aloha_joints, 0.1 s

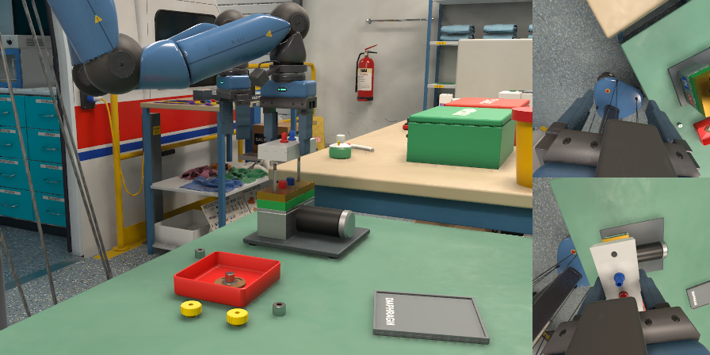R joints -21 18 91 0 -109 -37, 509 -51 176, 0 1 -100, 85 -52 0, 58. L joints -8 -1 116 0 -113 26, 414 169 178, 3 0 -100, 31 -95 1, 94. Torso joints 801. Base. Camera 386 -1166 347, 7 98 -20, 100 -7 0
[-0.138, -0.025, 2.031, -0.002, -1.980, 0.450, 1.00, -0.365, 0.310, 1.594, 0.004, -1.899, -0.653, 0.62, 0.801, 0.000, 0.000, 0.000]

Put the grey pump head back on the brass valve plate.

[-0.139, -0.025, 2.032, -0.003, -1.980, 0.451, 1.00, -0.365, 0.306, 1.597, 0.004, -1.897, -0.653, 0.50, 0.801, 0.000, 0.000, 0.000]
